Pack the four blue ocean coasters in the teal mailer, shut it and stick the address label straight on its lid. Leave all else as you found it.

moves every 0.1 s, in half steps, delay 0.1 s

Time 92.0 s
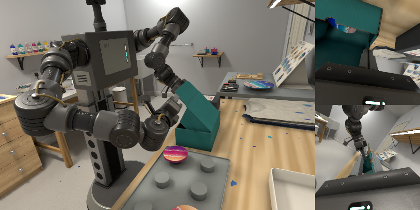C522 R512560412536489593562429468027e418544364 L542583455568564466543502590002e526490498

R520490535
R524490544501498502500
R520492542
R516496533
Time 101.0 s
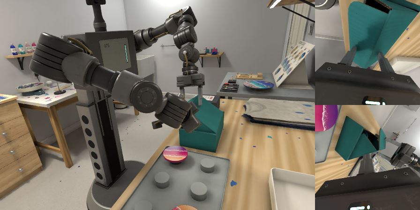C522 R530575399535558574458439567000e443507368 L531577432497593463589486456064e540488515

R600520528466514531500
R599530543470512526500
R594534551473510524500
R592536551474508523500
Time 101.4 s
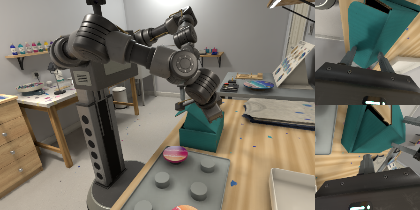C522 R549579406527578557475449582000e465502385 L531577432497593463589486456064e540488515

R581544546479508519500
R566556542483506517500
R538566527490504510500
R514568517
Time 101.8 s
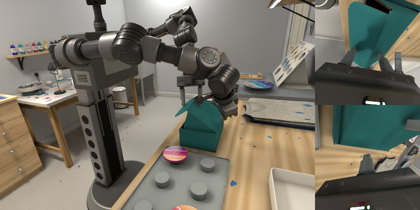C522 R562589414520586546484456589000e482511405 L532577432497593463589486456064e540488515

R491554509
R478534510
R472516512e482492471
R471510515
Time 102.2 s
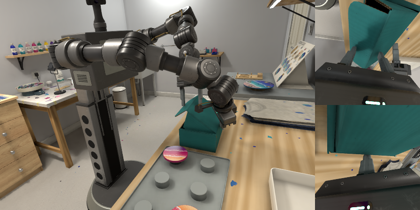C522 R559596415521586546484457589000e480514403 L531577432496593464589486456064e540488515

R479508512500500503500
hold
hold
hold
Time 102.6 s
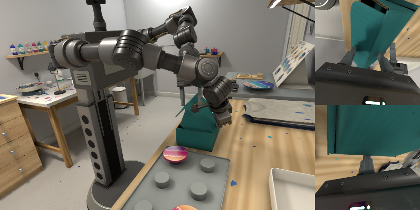C522 R557596416521587545485458589000e479513401 L531577432496593464589486456064e540488515

L508504497
L513506494
L518510490
L520512491500502500500
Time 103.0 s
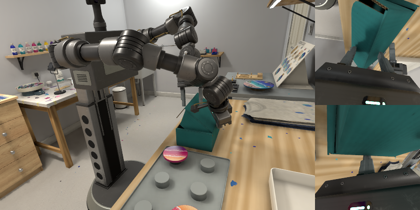C522 R557596416521587545485457589000e479513401 L532577432496593463589486456064e540489515

L520514491500502497500
L518516490499500496500
L508518494495500489500
R496504505 L502520499490500482500
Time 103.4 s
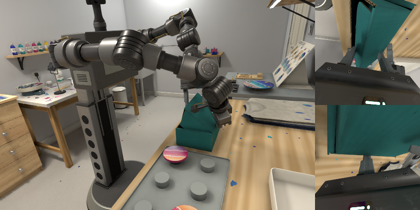C522 R557596416521587545485457589000e479513401 L535580430498593463588484455064e540491513

L497522502488500479500
L497522502488500479500
L495522503490500478500
L495520503491500480500e492502489
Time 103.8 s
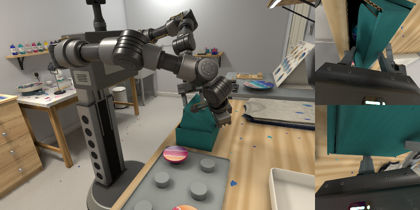C522 R557596416521587545485457589000e479513401 L535584431511589456585469457064e541492514

L489516505
L487512506499500498520
L487510506505500507500
L491510504506500513500
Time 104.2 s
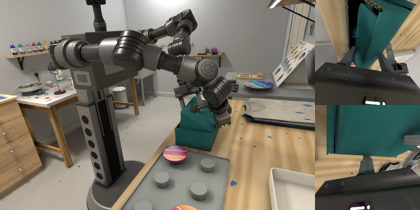C522 R557597417520587545485457589000e479513401 L533586432514588455584465458080e540492513

L496510501509500520500
L495512503514500527500
L493514505516500530500
L492518506517500532500
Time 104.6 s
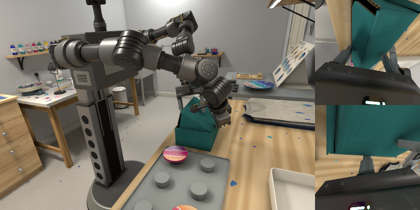C522 R557597417521587545485457589000e479513401 L532586432502592460588479456086e541494513

R500500500 L490530507516500530500
L490540507517502527500
L490550507515502521500
L490558507
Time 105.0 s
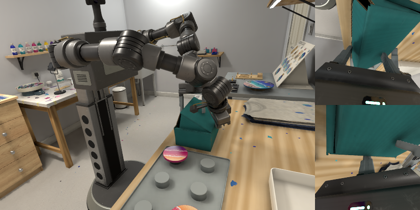C522 R556597417521587544485458589000e479513401 L532585432492593465589491456085e541495513

hold
hold
hold
L492548506512502514500
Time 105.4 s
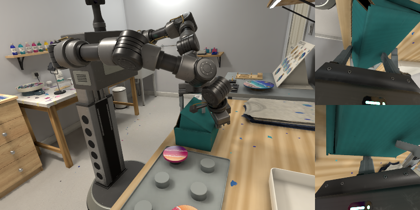C522 R556597417521587544485458590000e479514401 L532586432493593464589489456085e541495513

L495536506509502509500
L496516505504502502500
L500498503502502496497
L501486502499502491500
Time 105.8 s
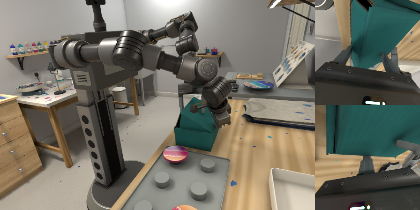C522 R557597417521587545485457589000e479513401 L532586432496593463588486455085e541494514

L504478499494502485497
L506480498494500487497
L511490495495500493500
L514500492499500498497
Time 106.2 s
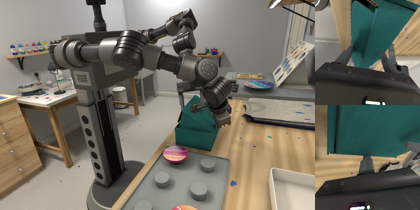C522 R557596417521587545485457589000e479513401 L533582432503592461587478455080e540491514

L516504491
L509504496501500502497
hold
L500502500500500500497
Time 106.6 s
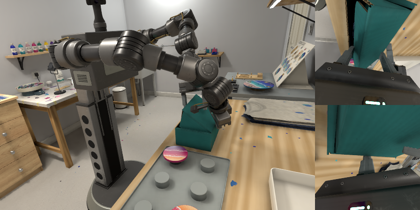C522 R557597417521587545485457589000e479513401 L535583431502592461587479455075e540492514

hold
L502502499499500498497
hold
L500502500499500498497
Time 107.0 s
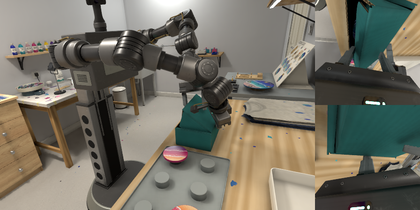C522 R557597417521587545485457589000e479513401 L535583431502592461587479455070e540492514

hold
L500502500500500500497
hold
hold
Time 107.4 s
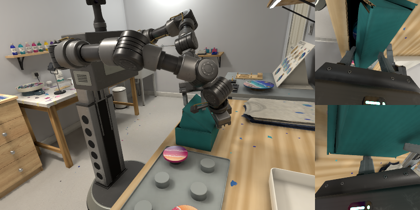C522 R557597417521587545485457589000e479513401 L535583431502592461587479455065e540492514

L500502500498500497500
L498506501497500492500
L497508502495500489500
L495510503494500487497
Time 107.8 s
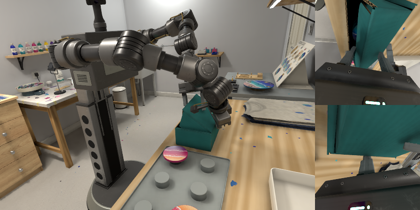C522 R557597417521587545485457589000e479513401 L535584431505591459586475455065e540492514

L495510503492500489500
L494510502493500490500
L492510503494500492500
L491510504499502496500
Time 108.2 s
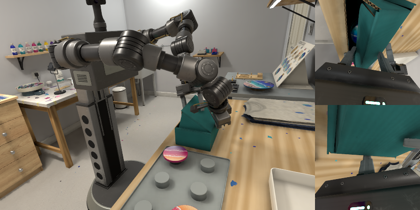C522 R557597417520587545485457589000e479513401 L534585431512588455584467457064e541492514

L489512505501502502500
L487512506505500507496
L486510508510500518509
L486508508514500527500
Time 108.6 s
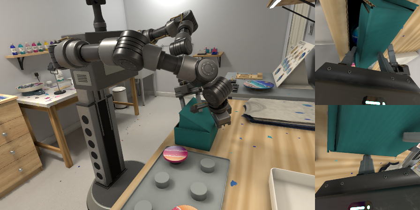C522 R557597417520587545485457589000e479513401 L532587432509590457585470456062e541493514

L489508505517500532500e500510497
L492508503516500530500
L494508502514500527500
L496508501510500522500
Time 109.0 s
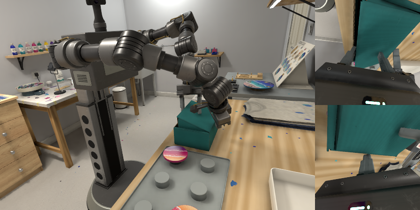C522 R557596417520587545485457589000e479513401 L531587433493593465588490454065e541495514

hold
hold
hold
L498508501502502503514
L495510503503504505500
